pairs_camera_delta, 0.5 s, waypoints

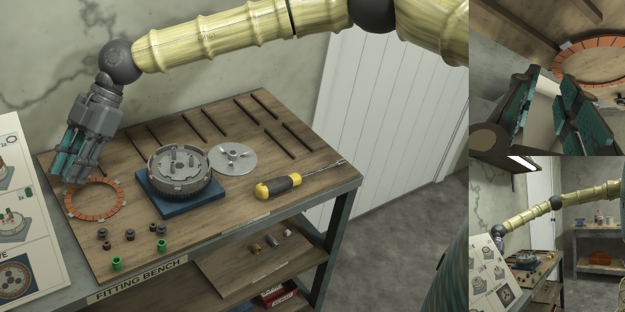R -316 28 986, -44 89 6, 80 42 -42, 28. Base. Camera 747, 6 -76 -65

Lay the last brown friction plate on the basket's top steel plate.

position x=+5 y=+15 z=+10 rotation rx=+3.0 ry=-2.2 rz=+3.6 grip=-4 | base forward=+0 left=+0 turn_left=+0.0
